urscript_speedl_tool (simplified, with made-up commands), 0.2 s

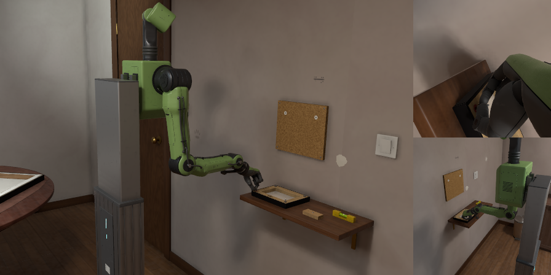R 259 605 1821, 45 89 -9, 48 -16 86, 0, tips 18 37 106, 19 53 107, 7 44 68, -10 41 61. Base. Camera 1517, 0 19 98, 100 -2 0

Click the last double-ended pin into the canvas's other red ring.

speedl(in_tool([0.001, -0.005, 0.009, 0.00, 0.00, 0.00]), a=5)
rq_move(255)
set_thumb([-0.002, 0.003, -0.005])
set_index([0.001, -0.005, -0.009])
set_middle([0.000, 0.000, -0.006])
set_ring([0.000, 0.000, -0.005])
set_base([0.000, 0.000, 0.00])
